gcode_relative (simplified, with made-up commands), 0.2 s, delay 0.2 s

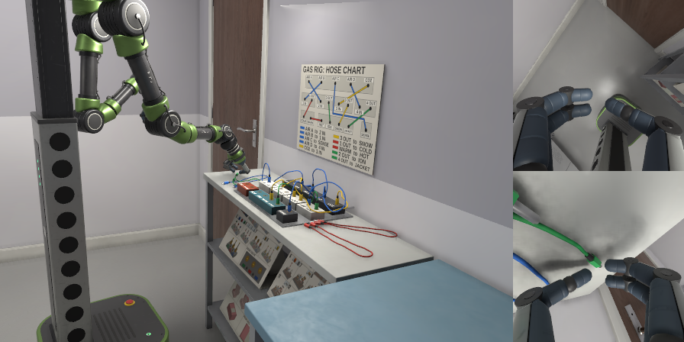R 654 8 867, 38 50 -78, -47 83 30, 16, tips 0 -17 130, 12 16 131, -12 15 130. L 358 341 1058, 11 33 -94, 48 -84 -24, 16, tips 0 17 130, 12 -16 131, -12 -16 130. Base. Camera -301 -1566 1334, 54 80 -24, 83 -55 3

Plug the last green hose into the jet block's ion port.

T1 G91 G1 X0.2 Y0.6 Z-0.8 A0.1 B0.3 C-0.3 S16.0
